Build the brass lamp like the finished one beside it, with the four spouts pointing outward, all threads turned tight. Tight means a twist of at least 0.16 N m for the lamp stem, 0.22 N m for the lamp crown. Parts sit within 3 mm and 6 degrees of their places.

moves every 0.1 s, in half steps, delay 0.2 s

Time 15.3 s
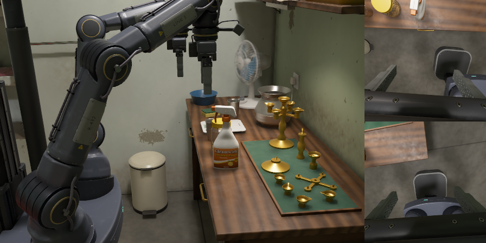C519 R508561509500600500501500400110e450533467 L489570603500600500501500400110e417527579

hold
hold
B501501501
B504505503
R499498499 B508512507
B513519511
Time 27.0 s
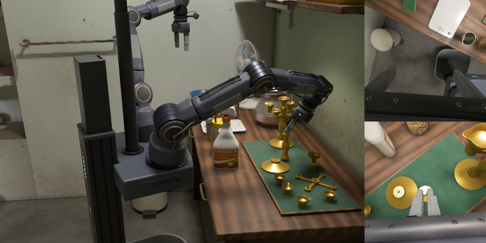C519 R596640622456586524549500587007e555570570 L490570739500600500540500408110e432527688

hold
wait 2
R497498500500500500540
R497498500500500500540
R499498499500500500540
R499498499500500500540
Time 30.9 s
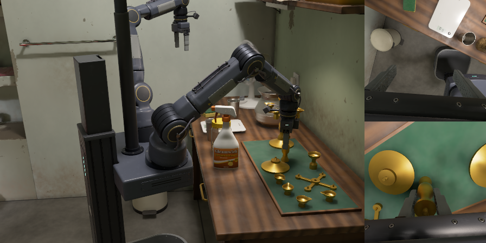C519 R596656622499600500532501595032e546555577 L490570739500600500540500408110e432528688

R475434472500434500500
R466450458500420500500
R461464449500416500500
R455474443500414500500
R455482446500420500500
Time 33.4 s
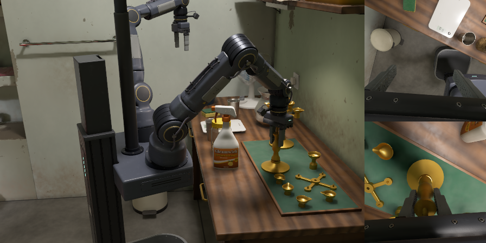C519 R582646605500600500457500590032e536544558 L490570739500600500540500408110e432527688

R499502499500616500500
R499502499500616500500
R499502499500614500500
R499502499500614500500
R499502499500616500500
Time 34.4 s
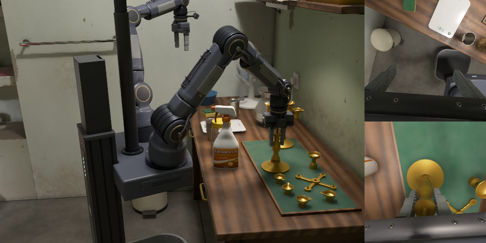C519 R582646605500600500599500486032e530539572 L490570739500600500540500408110e432528688

R499502499500618500500
R499502499500616500500
R499502499500614500500
R499502499500616500500
R499502499500614500500e487502547
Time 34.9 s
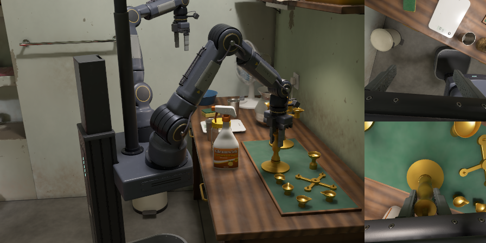C519 R582646605500600500534500406032e526538581 L490570739500600500540500408110e432528688

R499502499500616500500
R499502499500616500500
R499502499500616500500
R499502499500614500500
R499502499500616500500
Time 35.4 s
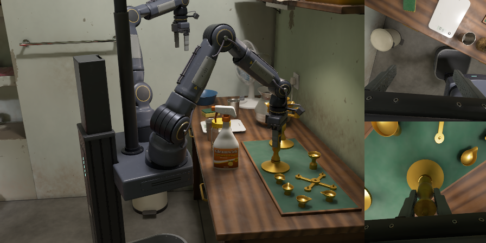C519 R582646605500600500433500426032e522538592 L490570739500600500540500408110e432527688

R499502499500616500500
R499502499500614500500
R499502499500618500500
R499502499500616500500
R499502499500616500500e486528554
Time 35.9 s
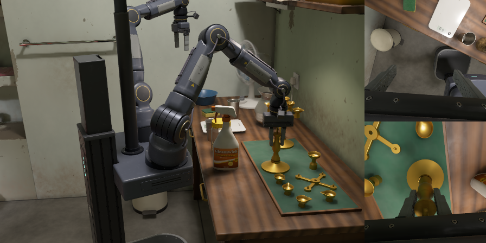C519 R582646605500600500403500524032e518542604 L490570739500600500540500408110e432527688

R499502499500606500500
R499500499500570500500
hold
hold
hold
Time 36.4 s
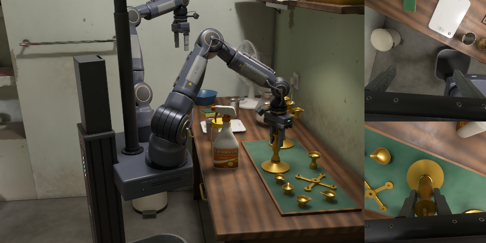C519 R582647605500600500453500588032e516547614 L490570739500600500540500408110e432527688

R499502499500500500514
hold
hold
hold
hold
hold
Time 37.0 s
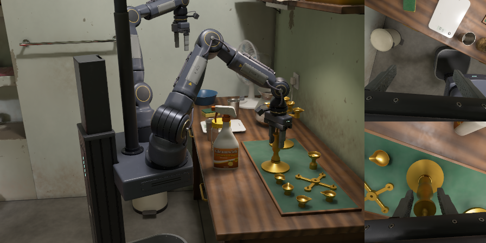C519 R582647605500600500453500588046e516547614 L490570739500600500540500408110e432527688

R499498499500476500500
R499498499500430500500
R500498497500396500500
R499496496500388500500
R499496499501386501500
R499498499501388501500
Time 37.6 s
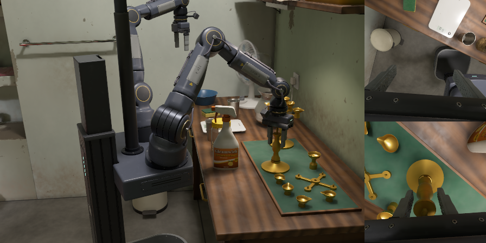C519 R582647605500600499413500549046e518542606 L490570739500600500540500408110e432527688

R500498497501386499500
R499498499501388499500
R499498499500386500500
R499498499500386500500
R499500499500386500500e514498466
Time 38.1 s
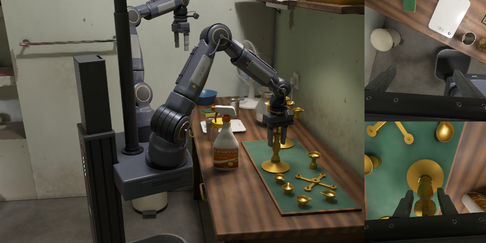C519 R582646605500600500415500447046e522538592 L490570739500600500540500408110e432527688

R499500499500388500500
R499498499500386500500
R499498499500388500500
R499500499500386500500
R499500499500386500500
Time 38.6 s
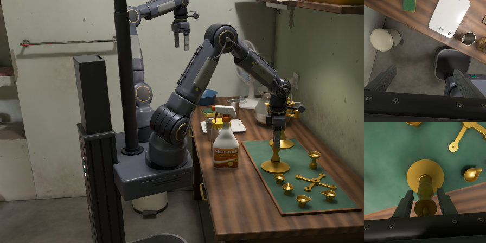C519 R582646605500600500507500400046e526538582 L490570739500600500540500408110e432528688

R499498499500386500500
R497498497500384500500
R499498499500386500500
R499500499500386500500
R500500497500390500500
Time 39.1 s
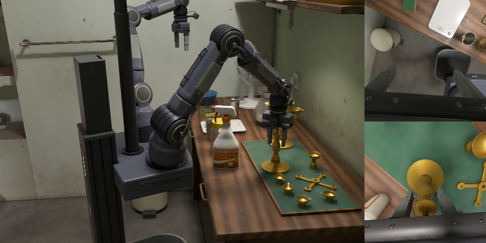C519 R582646605500600500592500461046e530539572 L490570739500600500540500408110e432528688

R499498499500386500500
R499498499500388500500e511508480
R499500499500386500500
R499500499500388500500
R499500499500386500500
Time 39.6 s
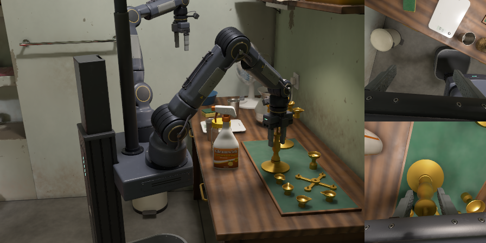C519 R582646605500600500579500562046e533541565 L490570739500600500540500408110e432527688

R499498499500386500500
R499498499500386500500
R499498499500386500500
R497500500501388501500
R499500499501414501500
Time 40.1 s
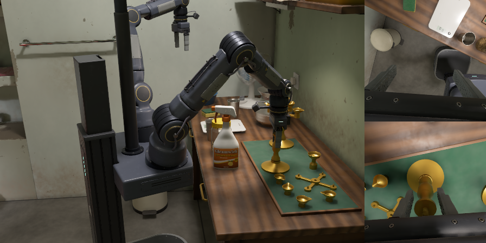C519 R582646605500600500482500598046e536545558 L490570739500600500540500408110e432527688

R499498499500460500500
hold
R499498499501498499500
R499500499
hold
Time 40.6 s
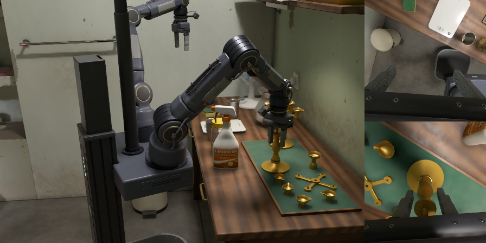C519 R582646605500600500436500577046e537546555 L490570739500600500540500408110e432527688

hold
R500498500500502500460
R499498499500502500460
R499498499500500500460
hold
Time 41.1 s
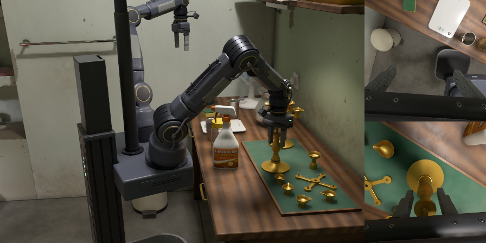C519 R582646605500600500436500577046e537546555 L490570739500600500540500408110e432527688

hold
hold
hold
R499500499500500500465
hold
